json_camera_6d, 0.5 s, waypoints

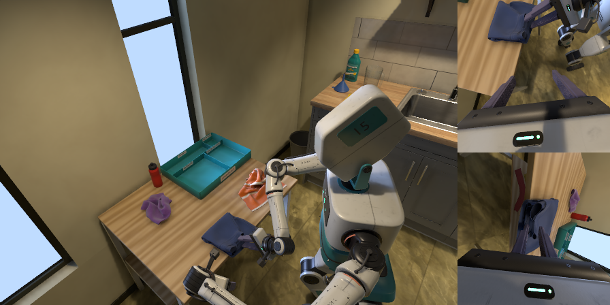R 65 398 1236, -54 20 82, -52 -84 -14, 26. L -35 473 1017, 22 42 88, 94 16 -31, 100. Base. Camera 1132, -7 -78 -62
{"right": {"position": [0.065, 0.398, 1.236], "rotation": [-0.658, 0.503, -0.560, -0.521, -0.842, -0.143], "gripper": 0.026}, "left": {"position": [-0.035, 0.473, 1.017], "rotation": [0.271, -0.893, 0.359, 0.937, 0.160, -0.311], "gripper": 0.100}, "base": [0.000, 0.000, 0.000]}

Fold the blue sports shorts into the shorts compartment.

{"right": {"position": [0.090, 0.387, 1.215], "rotation": [-0.659, 0.503, -0.560, -0.520, -0.842, -0.144], "gripper": 0.026}, "left": {"position": [-0.035, 0.473, 1.017], "rotation": [0.315, -0.880, 0.354, 0.930, 0.211, -0.302], "gripper": 0.100}, "base": [0.000, 0.000, 0.000]}
